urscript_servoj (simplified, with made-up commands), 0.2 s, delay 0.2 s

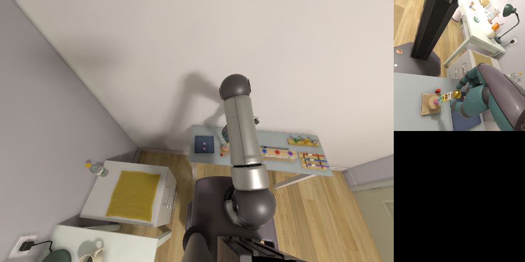R joints -11 69 -26 83 -141 -75 -3, 460 -12 188, 1 0 -100, -87 50 -1, 14, tips 15 26 124, 15 67 126, 6 44 74, -10 40 66, -21 39 60. Torso joints 887. Base. Head 5 59. Camera 12 160 998, 52 5 -85, 9 -100 0
servoj([-0.1996, 1.1993, -0.4624, 1.4411, -2.4526, -1.3141, -0.0469])
rq_move(217)
set_thumb([0.015, 0.026, 0.124])
set_index([0.015, 0.067, 0.126])
set_middle([0.006, 0.044, 0.074])
set_ring([-0.010, 0.040, 0.066])
set_little([-0.021, 0.039, 0.060])
set_torso([0.887])
set_base([0.000, 0.000, 0.0000])
set_head([0.0888, 1.0222])

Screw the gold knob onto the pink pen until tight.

servoj([-0.2602, 1.2188, -0.5017, 1.4183, -2.5045, -1.3367, -0.1336])
rq_move(255)
set_thumb([0.015, 0.035, 0.123])
set_index([0.016, 0.055, 0.124])
